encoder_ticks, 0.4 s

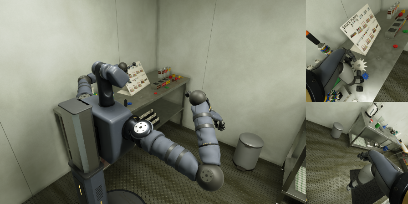R joints 113 98 -68 133 -95 108 -123, 330 -430 1084, 0 0 -100, 87 -50 0, 96, tips 15 -12 123, 21 106 124, 4 106 125, -13 107 122, -28 104 102. L joints 97 62 -82 90 56 -87 93, 633 439 1027, 29 -15 -95, -47 -88 -1, 20, tips 18 -23 107, 18 -70 108, 6 -45 63, -10 -43 56, -22 -42 50. Torso joints 604. Base. Camera -431 -663 1613, 70 54 -46, 62 -78 2
3333,3167,1277,3565,964,3274,652,96,15,-12,123,21,106,124,4,106,125,-13,107,122,-28,104,102,3149,2752,1120,3068,2680,1063,3108,20,18,-23,107,18,-70,108,6,-45,63,-10,-43,56,-22,-42,50,604,0,0,2048

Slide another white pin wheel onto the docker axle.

3333,3167,1277,3566,964,3275,653,96,15,-12,123,21,106,124,4,106,125,-13,107,122,-28,104,102,3196,2908,1196,3138,2817,1086,2848,5,17,-32,104,19,-61,104,6,-46,63,-11,-43,56,-21,-41,51,604,0,0,2048
